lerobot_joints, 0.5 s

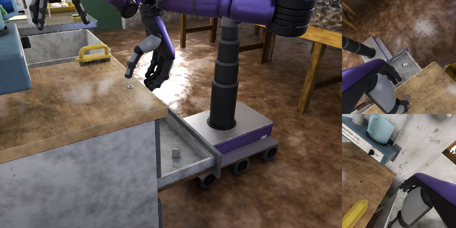R joints 67 5 -35 87 19 -105 36, 911 -97 1042, 0 0 -100, 100 0 0, 168, tips 26 -18 216, 37 182 218, 7 183 219, -22 184 213, -49 181 180. L joints 80 48 -75 111 81 -96 -119, 726 346 892, 63 0 -78, 78 0 63, 83, tips 26 -28 218, 37 -137 219, 7 -137 219, -22 -138 213, -48 -142 191. Torso joints 417. Camera 1085 1249 1312, -41 -76 -51, -88 48 0
{"right_j1.pos": 66.8, "right_j2.pos": 5.1, "right_j3.pos": -34.8, "right_j4.pos": 86.8, "right_j5.pos": 18.7, "right_j6.pos": -104.8, "right_j7.pos": 35.6, "right_grip.pos": 100, "right_thumb_x.pos": 26.1, "right_thumb_y.pos": -18.5, "right_thumb_z.pos": 216.2, "right_index_x.pos": 36.9, "right_index_y.pos": 182.3, "right_index_z.pos": 218.3, "right_middle_x.pos": 6.9, "right_middle_y.pos": 183.1, "right_middle_z.pos": 219.3, "right_ring_x.pos": -21.9, "right_ring_y.pos": 183.8, "right_ring_z.pos": 212.8, "right_little_x.pos": -49.1, "right_little_y.pos": 180.7, "right_little_z.pos": 180.0, "left_j1.pos": 79.7, "left_j2.pos": 48.2, "left_j3.pos": -75.3, "left_j4.pos": 111.1, "left_j5.pos": 80.5, "left_j6.pos": -96.1, "left_j7.pos": -119.0, "left_grip.pos": 49, "left_thumb_x.pos": 25.9, "left_thumb_y.pos": -27.5, "left_thumb_z.pos": 217.6, "left_index_x.pos": 36.5, "left_index_y.pos": -136.6, "left_index_z.pos": 219.4, "left_middle_x.pos": 7.2, "left_middle_y.pos": -137.1, "left_middle_z.pos": 219.2, "left_ring_x.pos": -21.6, "left_ring_y.pos": -138.2, "left_ring_z.pos": 212.8, "left_little_x.pos": -47.8, "left_little_y.pos": -141.7, "left_little_z.pos": 190.9, "t1.pos": 417.2}

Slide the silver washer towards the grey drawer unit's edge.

{"right_j1.pos": 66.8, "right_j2.pos": 5.1, "right_j3.pos": -34.8, "right_j4.pos": 86.9, "right_j5.pos": 18.7, "right_j6.pos": -104.8, "right_j7.pos": 35.6, "right_grip.pos": 100, "right_thumb_x.pos": 26.1, "right_thumb_y.pos": -18.5, "right_thumb_z.pos": 216.2, "right_index_x.pos": 36.9, "right_index_y.pos": 182.3, "right_index_z.pos": 218.3, "right_middle_x.pos": 6.9, "right_middle_y.pos": 183.1, "right_middle_z.pos": 219.3, "right_ring_x.pos": -22.0, "right_ring_y.pos": 183.8, "right_ring_z.pos": 212.8, "right_little_x.pos": -49.1, "right_little_y.pos": 180.7, "right_little_z.pos": 180.1, "left_j1.pos": 77.4, "left_j2.pos": 48.5, "left_j3.pos": -76.3, "left_j4.pos": 111.1, "left_j5.pos": 78.1, "left_j6.pos": -93.9, "left_j7.pos": -119.4, "left_grip.pos": 50, "left_thumb_x.pos": 25.8, "left_thumb_y.pos": -27.4, "left_thumb_z.pos": 217.6, "left_index_x.pos": 36.5, "left_index_y.pos": -136.7, "left_index_z.pos": 219.4, "left_middle_x.pos": 7.2, "left_middle_y.pos": -137.0, "left_middle_z.pos": 219.2, "left_ring_x.pos": -21.7, "left_ring_y.pos": -138.4, "left_ring_z.pos": 212.7, "left_little_x.pos": -47.8, "left_little_y.pos": -141.8, "left_little_z.pos": 191.0, "t1.pos": 417.2}
